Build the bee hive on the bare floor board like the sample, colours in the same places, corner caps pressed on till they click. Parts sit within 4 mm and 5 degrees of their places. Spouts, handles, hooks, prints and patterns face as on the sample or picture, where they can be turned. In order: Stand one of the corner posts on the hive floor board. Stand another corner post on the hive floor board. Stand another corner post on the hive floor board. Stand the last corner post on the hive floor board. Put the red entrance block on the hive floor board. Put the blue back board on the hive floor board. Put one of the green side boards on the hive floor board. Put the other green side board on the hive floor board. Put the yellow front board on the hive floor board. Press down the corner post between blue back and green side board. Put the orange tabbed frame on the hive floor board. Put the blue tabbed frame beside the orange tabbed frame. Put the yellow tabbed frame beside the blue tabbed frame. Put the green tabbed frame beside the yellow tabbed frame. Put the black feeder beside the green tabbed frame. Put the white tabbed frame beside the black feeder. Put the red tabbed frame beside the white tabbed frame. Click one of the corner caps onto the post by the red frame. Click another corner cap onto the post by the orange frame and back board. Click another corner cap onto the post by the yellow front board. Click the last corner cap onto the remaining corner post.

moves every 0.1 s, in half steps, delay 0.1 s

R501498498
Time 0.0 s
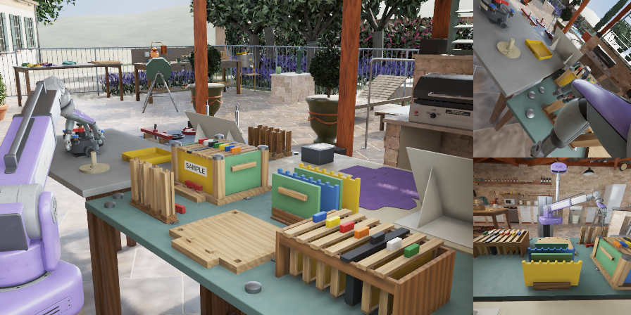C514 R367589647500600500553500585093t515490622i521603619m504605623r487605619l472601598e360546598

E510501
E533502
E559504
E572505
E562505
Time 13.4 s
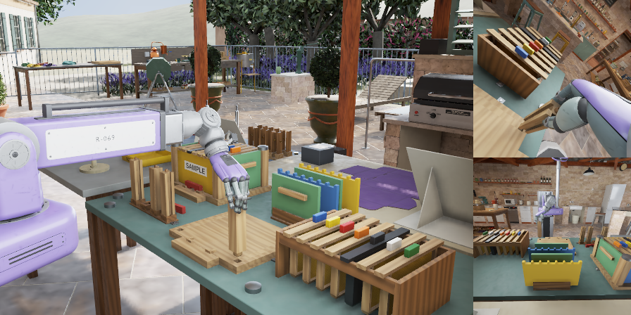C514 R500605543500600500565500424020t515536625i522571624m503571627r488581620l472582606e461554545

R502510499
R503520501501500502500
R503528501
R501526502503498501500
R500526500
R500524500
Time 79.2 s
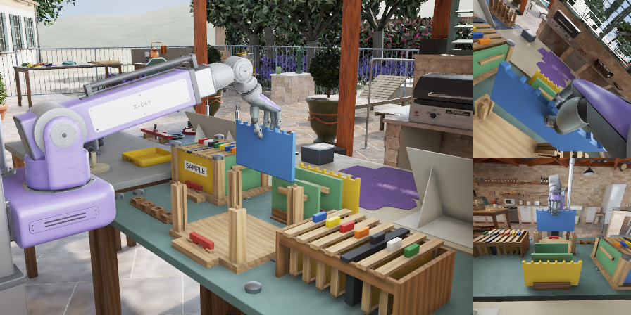C514 R520572606500600500576500565007t515540623i521562622m503562624r488569620l473571608e480527572

R497514495502496504500
R497518495502496504500
R498514496
R500508497
R500502497
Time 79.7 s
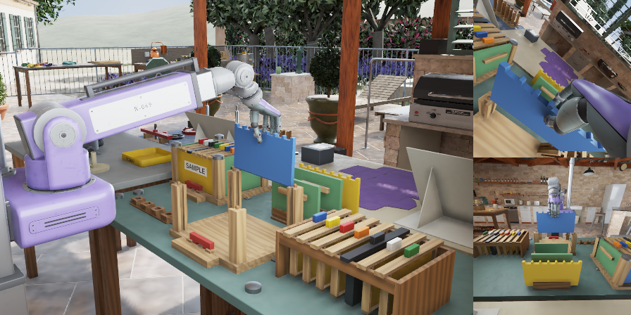C514 R519576606498600501575501567007t515540623i521562622m503562624r488569620l473571608e481530571

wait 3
R498498499
R499500502
R499504502
R498508499
R500510497
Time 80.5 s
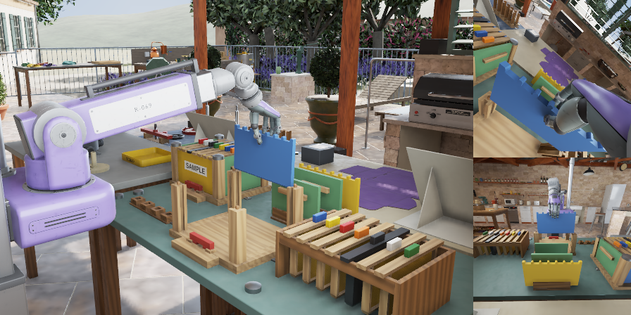C514 R519577606498600501575501567007t515540623i521562622m503562624r488569620l473571608e481531571

R501508496
R502506494
R504504493
R504504493
R502506494
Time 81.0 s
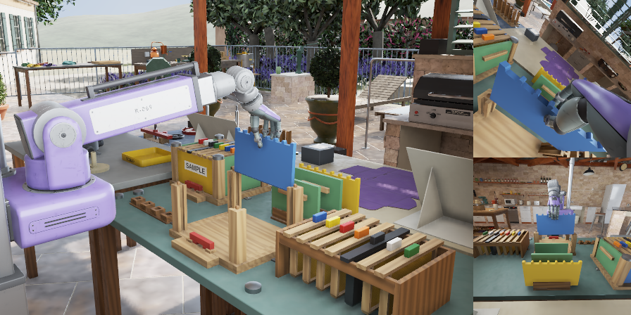C514 R520579605498600501575501567007t515540623i521562622m503562624r488569620l473571608e481533570

R500508497
R500510497
hold
R500502497
hold
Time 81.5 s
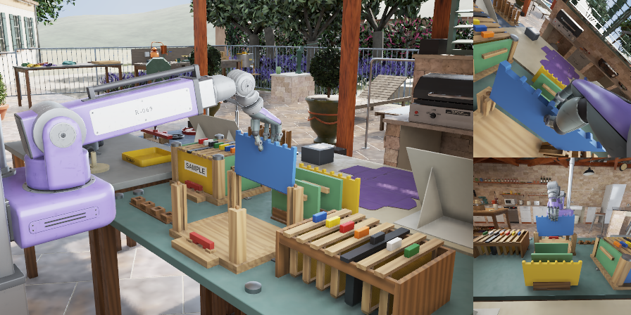C514 R520582605498600501575501567007t515540623i521562622m503562624r488569620l473571608e482535570

hold
hold
R497508500498500499500
R495522503497500497500
R493542505495500496500
R496556505497500495500
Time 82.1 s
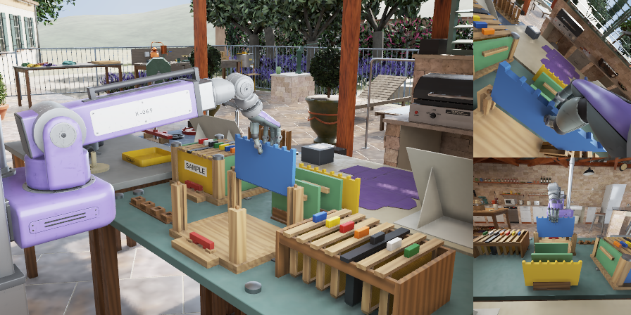C514 R519585606499600499575501567007t515540623i521562622m503562624r488569620l473571608e481537571

R497568503
R499574502498500499500
R501576498
R501574498
R501562498
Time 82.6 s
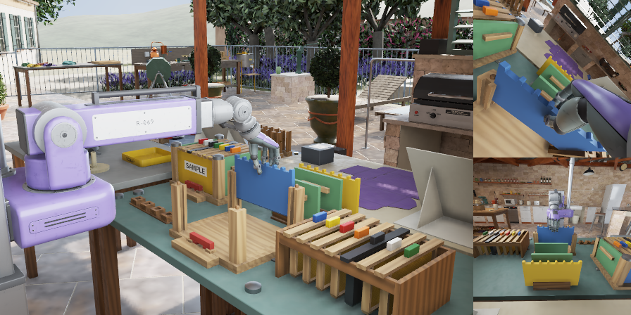C514 R519603606501600498575501567007t515540623i521562622m503562624r488569620l473571608e480550572

R500548500
R500536500
R500530497
R500522497
R500518497
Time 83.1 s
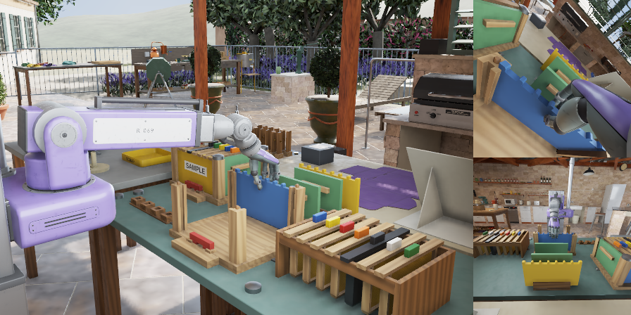C514 R520614606501600498575501567007t515540623i521562622m503562624r488569620l473571608e480560572

hold
R498502499
R498498499
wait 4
R501500498
hold
hold
hold
Rt501483501i500505500m500506500
Rt504484501
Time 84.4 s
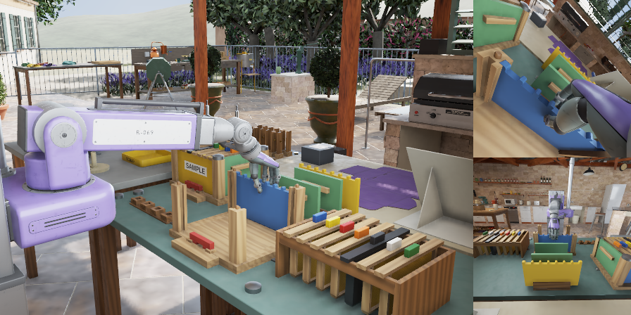C514 R520616606501600498575501567007t515540623i521562622m503562624r488569620l473571608e480562572

Rt506482500i499505500m500506499
Rt500486499i499505500m500505500
Rt497497499i500504500m501502499
Rt496503499i500502500
Rt498506499
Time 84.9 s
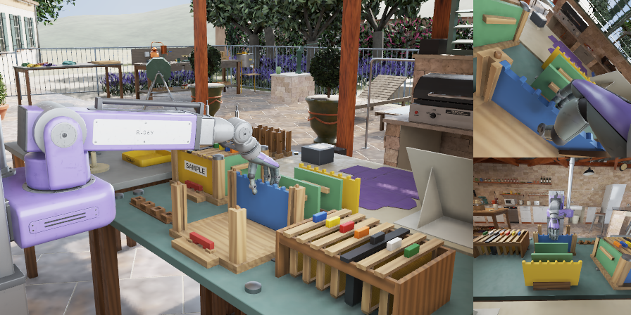C514 R520616606501600498575501567034t517520623i521569622m503569624r488569620l473571608e480562572

Ri500499500
Rt500503500
hold
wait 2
R498488499
R498474499
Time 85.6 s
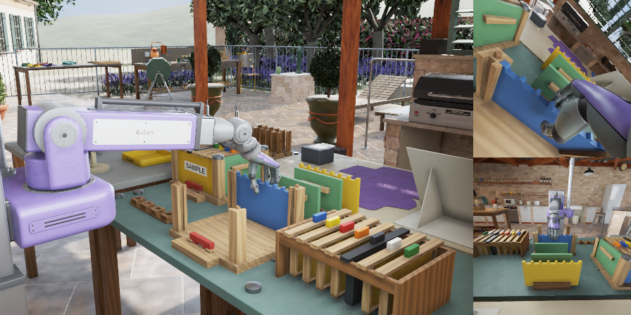C514 R520616606501600498575501567027t516526622i521569622m504569623r488569620l473571608e480562572

R501448498
R506428502
R522416514497500497500
R543420529494500495500
R569450546491500489500
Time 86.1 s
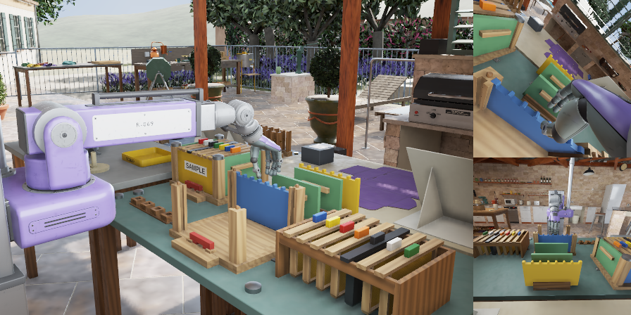C514 R522601608502600496575501567027t516526622i521569622m504569623r488569620l473571608e481552574

R585484557488500487500
R593510564486502485500
R596520563488502487500
R594524562488502487500
R591522562488500487500
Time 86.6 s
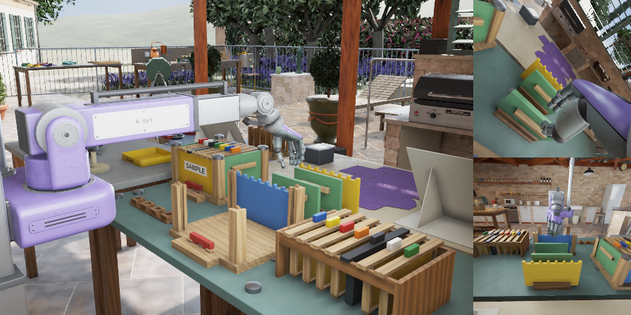C514 R544600622511598486575501566027t516526622i521569622m504569623r488569620l473571608e497549591

R586522560489500485500
R578520551490500487500
R563516540491502489500
R551512533492502491500
R535508524495500493500
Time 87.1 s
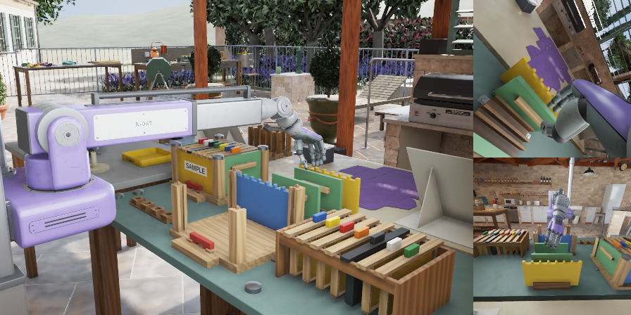C514 R563604635520595476576500565027t516526622i521569622m504569623r488569620l473571608e513554609

R522506514
R510502503500500497500
hold
hold
hold
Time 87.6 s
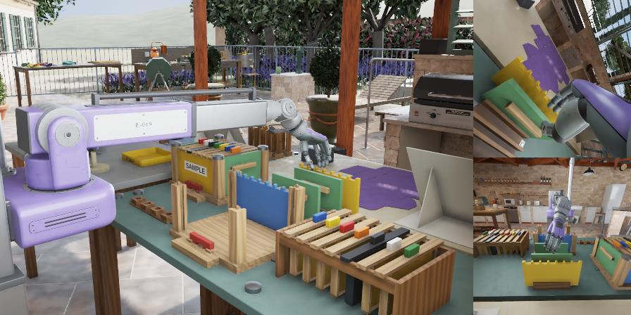C514 R567606637523594475576499565027t516526622i521569622m504569623r488569620l473571608e517556613

hold
R501506498
R501518498
R501532498498500499500
R501540498
R501540498
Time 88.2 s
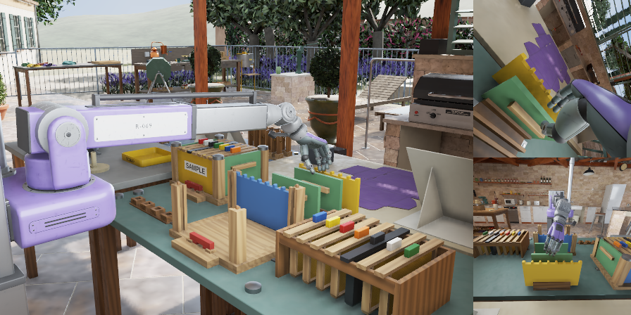C514 R568610637523594474576499565027t516526622i521569622m504569623r488569620l473571608e517559613

R500532497
R500524497
R500518497
hold
hold
